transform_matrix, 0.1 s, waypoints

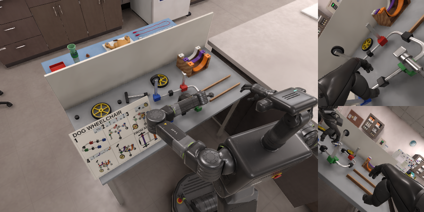R 410 -321 181, 42 20 -88, 80 37 47, 56, tips 15 11 124, 23 82 125, 7 82 125, -10 40 66, -22 39 60. L 495 66 113, -1 14 -99, -99 -11 0, 56, tips 15 -11 124, 23 -82 126, 7 -83 126, -10 -40 66, -21 -39 60. Base. Camera -179 521 1179, 55 -22 -81, -33 -94 3
right matrix: -0.421 0.803 0.421 0.410 0.907 0.370 0.201 -0.321 0.006 0.466 -0.885 0.181; gripper: 0.056; thumb: 0.015 0.011 0.124; index: 0.023 0.082 0.125; middle: 0.007 0.082 0.125; ring: -0.010 0.040 0.066; little: -0.022 0.039 0.060
left matrix: 0.109 -0.994 -0.011 0.495 -0.984 -0.110 0.138 0.066 -0.138 -0.004 -0.990 0.113; gripper: 0.056; thumb: 0.015 -0.011 0.124; index: 0.023 -0.082 0.126; middle: 0.007 -0.083 0.126; ring: -0.010 -0.040 0.066; little: -0.021 -0.039 0.060
base: 0.000 0.000 0.000

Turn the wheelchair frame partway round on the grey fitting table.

right matrix: -0.421 0.803 0.421 0.410 0.907 0.371 0.200 -0.320 0.005 0.466 -0.885 0.181; gripper: 0.057; thumb: 0.015 0.009 0.124; ring: -0.010 0.040 0.065; little: -0.021 0.040 0.059
left matrix: 0.101 -0.995 -0.015 0.495 -0.983 -0.102 0.154 0.066 -0.155 -0.001 -0.988 0.109; gripper: 0.054; thumb: 0.015 -0.014 0.124; index: 0.023 -0.079 0.126; middle: 0.006 -0.079 0.126
